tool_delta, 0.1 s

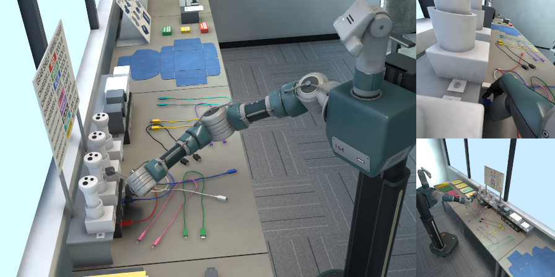R -336 1130 1289, -44 90 6, 15 0 99, 1, tips 10 36 123, 16 60 127, 6 45 62, -10 43 56, -22 42 51. Base. Camera 1168, -3 57 82, 100 5 0

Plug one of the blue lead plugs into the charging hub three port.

R501497502501500500499t510529487i506464481m500500501r500500500l501499501 B500500500
